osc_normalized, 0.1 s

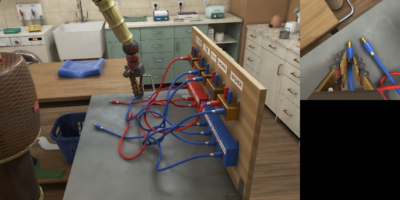R 620 407 32, 11 17 -98, 85 -53 0, 16. Base. Camera 593 -995 664, 5 90 -44, 100 -8 -4

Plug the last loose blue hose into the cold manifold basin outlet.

[-0.011, -0.013, 0.067, -0.009, 0.007, -0.014, 1.00, 0.000, 0.000, 0.000]
